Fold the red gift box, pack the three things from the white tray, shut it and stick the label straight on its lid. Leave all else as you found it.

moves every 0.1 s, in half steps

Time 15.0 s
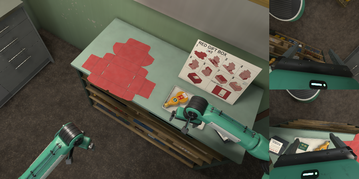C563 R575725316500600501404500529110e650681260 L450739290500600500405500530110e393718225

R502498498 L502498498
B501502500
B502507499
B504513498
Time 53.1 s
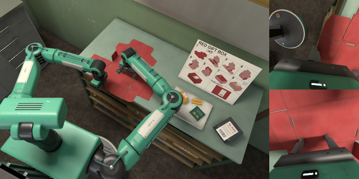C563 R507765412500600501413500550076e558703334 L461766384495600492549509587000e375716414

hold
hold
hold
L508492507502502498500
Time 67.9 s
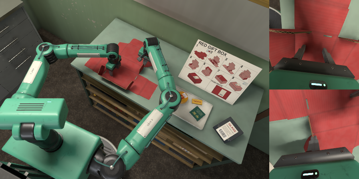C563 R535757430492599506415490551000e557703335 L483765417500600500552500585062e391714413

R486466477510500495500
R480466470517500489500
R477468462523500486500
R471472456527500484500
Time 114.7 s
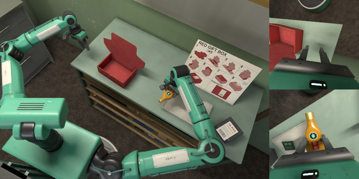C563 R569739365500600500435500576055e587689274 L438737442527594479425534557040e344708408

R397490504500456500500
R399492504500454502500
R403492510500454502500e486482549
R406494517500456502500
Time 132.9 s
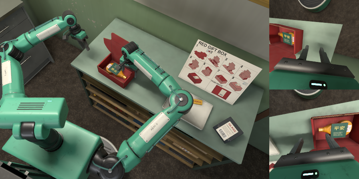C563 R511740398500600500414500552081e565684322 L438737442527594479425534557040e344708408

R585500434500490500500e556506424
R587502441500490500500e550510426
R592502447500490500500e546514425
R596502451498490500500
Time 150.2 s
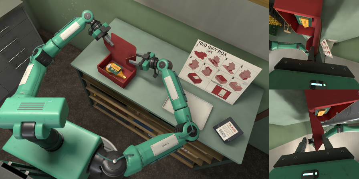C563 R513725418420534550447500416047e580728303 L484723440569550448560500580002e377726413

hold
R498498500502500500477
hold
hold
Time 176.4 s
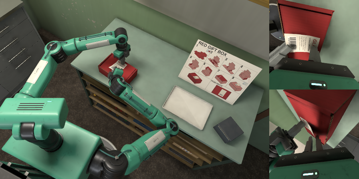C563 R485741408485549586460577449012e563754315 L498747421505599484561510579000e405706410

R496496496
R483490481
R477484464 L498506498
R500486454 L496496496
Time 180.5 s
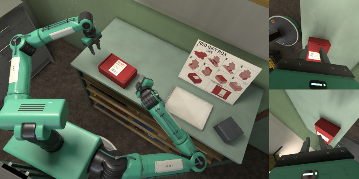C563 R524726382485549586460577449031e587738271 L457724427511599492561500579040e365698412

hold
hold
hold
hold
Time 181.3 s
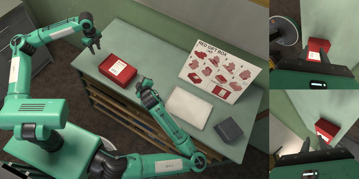C563 R524726382485549586460577449031e587738271 L457724427511599492561500579040e365698412

done
